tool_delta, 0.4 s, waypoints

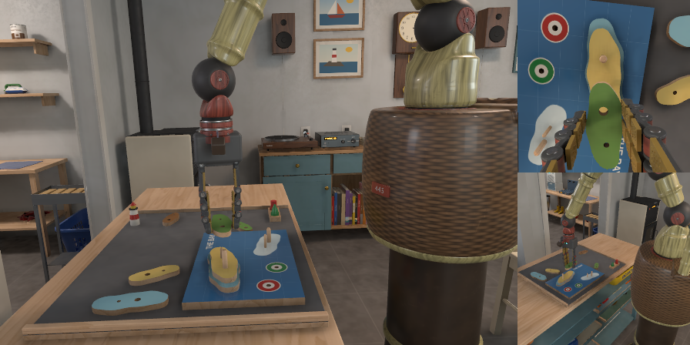R -84 251 718, 0 100 1, -98 0 -18, 43. Base. Camera 368, -1 21 98, 100 3 0

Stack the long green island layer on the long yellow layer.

R562501507500501498490
